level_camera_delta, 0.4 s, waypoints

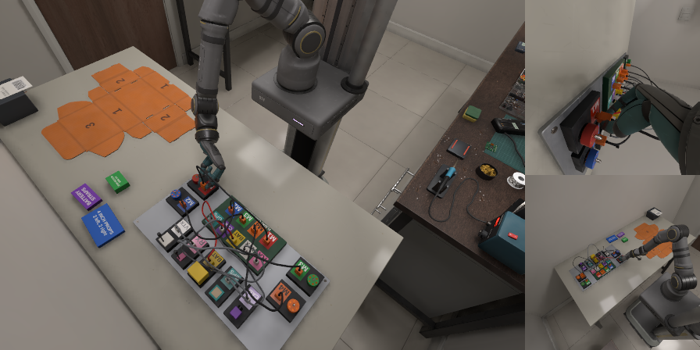R -127 650 423, -44 65 -62, 78 -6 -62, 5, tips 12 27 104, 13 50 105, 6 38 52. Base. Camera 696, 4 82 58, 100 -5 0

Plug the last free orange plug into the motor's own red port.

R499501497513495505495t505519493i504480492m500499501 B500500500
